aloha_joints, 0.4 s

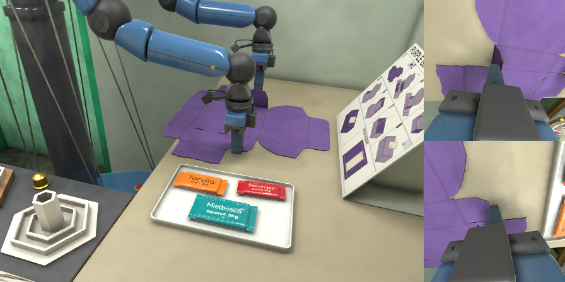R joints -6 23 57 0 -77 8, 572 -162 13, 5 0 -100, -2 -100 0, 0. L joints -5 23 67 9 -86 3, 581 139 67, 5 -15 -99, -3 -99 15, 0. Torso joints 761. Base. Camera 676 -864 483, -20 82 -54, 96 26 4
[-0.086, 0.399, 1.167, 0.150, -1.506, 0.055, 0.00, -0.113, 0.408, 0.988, -0.006, -1.348, 0.139, 0.00, 0.761, 0.000, 0.000, 0.000]

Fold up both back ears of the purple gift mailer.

[-0.178, 0.444, 0.974, 0.151, -1.345, 0.124, 0.00, -0.113, 0.410, 0.982, -0.003, -1.340, 0.137, 0.00, 0.761, 0.000, 0.000, 0.000]
